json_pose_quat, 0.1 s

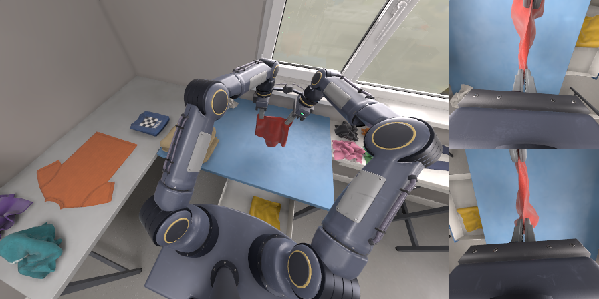R 618 -103 1037, 0 24 -97, 100 0 0, 3. L 619 22 1037, 0 -12 -99, -100 0 0, 3. Base. Camera 42 22 1555, 53 18 -83, 32 -95 0
{"right": {"position": [0.618, -0.103, 1.037], "rotation": [0.087, -0.701, -0.703, -0.085], "gripper": 0.003}, "left": {"position": [0.619, 0.022, 1.037], "rotation": [0.042, 0.707, -0.705, 0.045], "gripper": 0.003}, "base": [0.000, 0.000, 0.000]}

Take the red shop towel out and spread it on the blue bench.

{"right": {"gripper": 0.000}, "left": {"position": [0.619, 0.023, 1.037], "rotation": [0.042, 0.707, -0.705, 0.044], "gripper": 0.004}}
